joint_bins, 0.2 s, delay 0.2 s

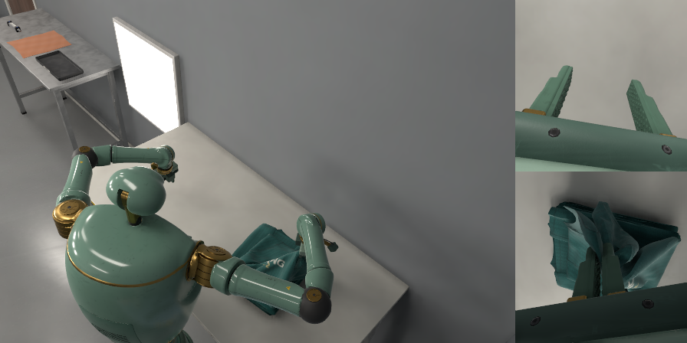R joints 60 105 -57 124 116 -88 -46, 335 -482 285, 21 -4 -98, -98 -7 -21, 5. L joints 92 36 -98 94 105 -100 -21, 529 204 195, 16 15 -98, 92 -39 9, 63. Torso joints 384. Base. Camera -574 -545 1496, 70 21 -68, 33 -94 5

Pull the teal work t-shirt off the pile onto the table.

131 150 123 140 128 140 140 4 123 128 134 112 120 133 82 125 128 128 128 128
